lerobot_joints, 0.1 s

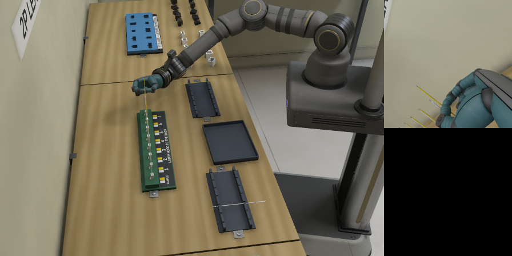R joints 23 83 54 68 65 47 -43, 602 270 928, -28 95 15, 96 29 -4, 0, tips 15 34 90, 16 43 91, 6 36 56. Torso joints 502. Base. Camera 300 1287 1647, 12 -77 -63, -99 -16 0
{"j1.pos": 22.8, "j2.pos": 83.0, "j3.pos": 53.6, "j4.pos": 67.5, "j5.pos": 65.2, "j6.pos": 47.4, "j7.pos": -42.7, "grip.pos": 0, "thumb_x.pos": 14.6, "thumb_y.pos": 33.5, "thumb_z.pos": 89.9, "index_x.pos": 16.3, "index_y.pos": 42.6, "index_z.pos": 91.1, "middle_x.pos": 5.6, "middle_y.pos": 36.4, "middle_z.pos": 55.8, "t1.pos": 502.3, "forward.pos": 0.0, "left.pos": 0.0, "turn_left.pos": 0.0}

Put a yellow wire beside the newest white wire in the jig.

{"j1.pos": 21.8, "j2.pos": 84.5, "j3.pos": 53.7, "j4.pos": 66.1, "j5.pos": 65.3, "j6.pos": 47.8, "j7.pos": -43.5, "grip.pos": 0, "thumb_x.pos": 14.8, "thumb_y.pos": 36.1, "thumb_z.pos": 88.5, "index_x.pos": 16.8, "index_y.pos": 40.0, "index_z.pos": 89.6, "middle_x.pos": 5.5, "middle_y.pos": 36.4, "middle_z.pos": 56.5, "t1.pos": 502.3, "forward.pos": 0.0, "left.pos": 0.0, "turn_left.pos": 0.0}
